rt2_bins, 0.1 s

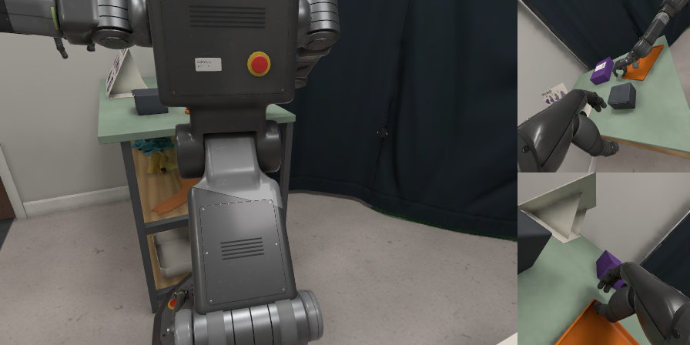R 617 53 849, 52 9 -85, 84 13 53, 24, tips 16 27 124, 24 66 125, 7 67 125, -10 40 66, -22 39 60. L 388 409 1052, 13 -13 -98, -69 70 -18, 70, tips 15 -5 125, 24 -89 125, 6 -89 126, -10 -40 66, -21 -39 60. Base. Camera -722 87 1148, 87 -21 -44, -22 -98 2

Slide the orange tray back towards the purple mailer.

0 136 120 128 128 126 125 190 128 128 128 128 128 128 128 128 128 128 128 128 128 128 128 128 128 128 128 128 128 70 128 128 128 128 128 128 128 128 128 128 128 128 128 128 128 128 128 128
